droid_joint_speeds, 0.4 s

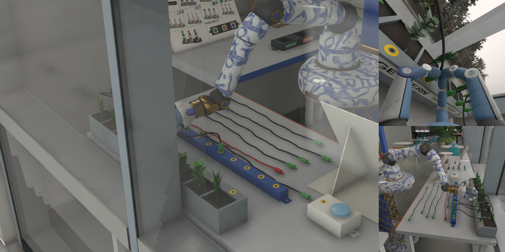R joints 2 68 -9 89 3 -58 67, 789 -111 116, 98 -15 -13, -7 -87 50, 2, tips 0 -11 133, 5 4 136, -8 6 132. Torso joints 576. Base. Camera 1644 1354 1013, -50 -73 -47, -81 59 -5

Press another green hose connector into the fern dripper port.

[0.00, -0.05, 0.00, 0.03, 0.00, 0.02, 0.00, 0.73, 0.000, -0.050, 0.005, 0.065, 0.036, 0.005, -0.041, 0.023, 0.005, 0.001, 0.000, 0.000, 0.000]
